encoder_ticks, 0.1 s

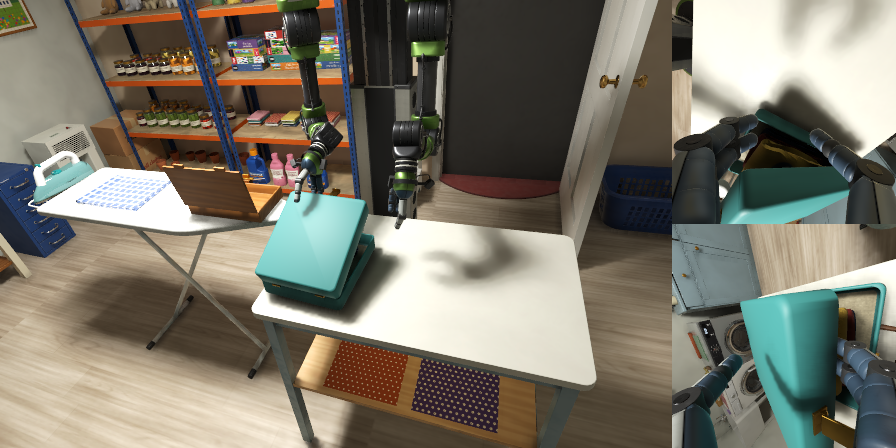R joints -35 -10 121 -54 -47 -129, 533 -49 197, 66 0 -75, -75 4 -66, 93, tips 0 -55 145, 12 55 147, -12 54 147. L joints 5 3 121 -2 -87 -158, 512 233 173, 1 -21 -98, 92 39 -8, 57, tips 0 37 145, 12 -36 146, -12 -36 147. Torso joints 665. Base. Camera 1419 519 846, -72 -38 -58, -39 91 -12
1652,1937,3424,1438,1517,579,93,0,-55,145,12,55,147,-12,54,147,2103,2087,3423,2020,1056,253,57,0,37,145,12,-36,146,-12,-36,147,665,0,0,2048

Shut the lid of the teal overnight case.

1631,1903,3392,1337,1549,690,92,0,-55,145,12,55,147,-12,53,147,2103,2087,3422,2020,1056,253,56,0,38,145,12,-36,146,-12,-36,147,665,0,0,2048
